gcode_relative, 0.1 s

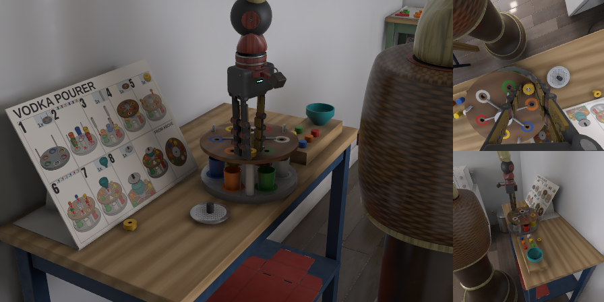R 416 114 956, -1 -1 -100, 45 89 -1, 34. Camera 37 1176 1448, 35 -84 -41, -93 -38 -1

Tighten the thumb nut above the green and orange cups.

G91 G1 X0.0 Y0.0 Z0.0 A0.2 B0.2 C12.5 S33.7
